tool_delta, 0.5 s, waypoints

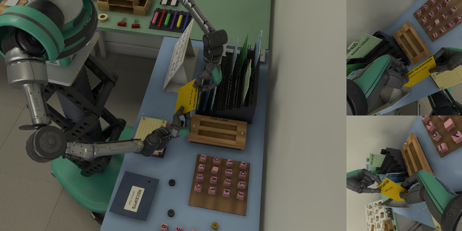R 41 1040 831, 15 -7 99, 74 67 -6, 0, tips 15 38 124, 24 51 125, 6 51 124, -10 40 62, -21 40 56. L 93 986 900, -62 77 10, -76 -63 13, 1, tips 15 -38 124, 23 -54 125, 6 -53 125, -10 -43 56, -22 -42 51. Base. Camera 1184, 0 79 61, 100 0 0

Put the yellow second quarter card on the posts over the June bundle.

R500500500500499499501t501510497i498493497m499495498r500501495l500500497 L500500499500500500513t500505500i500493501m500491501r500501504l500501504 B500500500
